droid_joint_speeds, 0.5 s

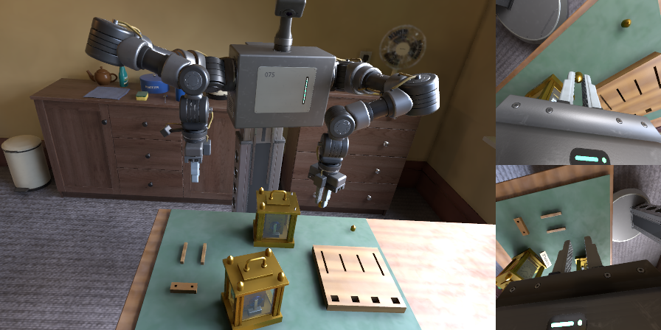R joints 127 52 -126 137 -71 11 89, 380 -340 238, 0 0 -100, -99 17 0, 23. L joints 100 8 -112 115 -68 0 134, 419 70 132, 0 0 -100, 88 48 0, 15. Torso joints 750. Base. Camera 1220 -406 765, -84 22 -50, 22 97 7

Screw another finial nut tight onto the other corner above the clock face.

[0.00, 0.00, 0.00, 0.00, 0.00, 0.00, 0.00, 0.79, 0.24, -0.41, 0.29, -0.25, -0.13, 0.38, 0.61, 1.00, 0.000, 0.000, 0.000, 0.000]
